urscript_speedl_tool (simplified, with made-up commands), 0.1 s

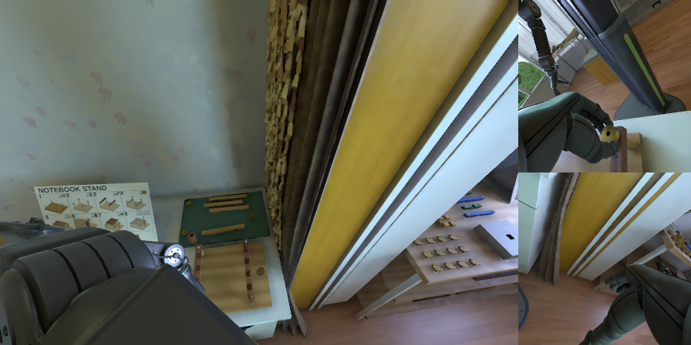R 311 863 -93, -3 100 -9, 31 10 95, 81, tips 13 -10 103, 18 89 104, 3 90 105, -11 90 102, -24 88 86. L -207 754 168, -1 100 -1, -65 0 76, 16, tips 13 -23 104, 20 -52 105, 5 -50 105, -8 -36 47, -18 -35 42. Base. Head 35 45. Camera 1596, 0 70 71, 100 0 0

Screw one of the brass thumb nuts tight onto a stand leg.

right: speedl(in_tool([0.000, 0.000, 0.000, 0.00, 0.00, 0.00]), a=5)
right: rq_move(0)
right: set_thumb([0.000, 0.000, 0.000])
right: set_index([0.000, 0.000, 0.000])
right: set_middle([0.000, 0.000, 0.000])
right: set_ring([0.000, 0.000, 0.000])
right: set_little([0.000, 0.000, 0.000])
left: speedl(in_tool([0.006, -0.002, 0.000, -0.02, -0.02, 1.65]), a=5)
left: rq_move(251)
left: set_thumb([0.000, 0.000, 0.000])
left: set_index([0.000, 0.000, 0.000])
left: set_middle([0.000, 0.000, 0.000])
left: set_ring([0.000, 0.000, 0.000])
left: set_little([0.000, 0.000, 0.000])
set_base([0.000, 0.000, 0.00])
set_head([0.00, 0.00])
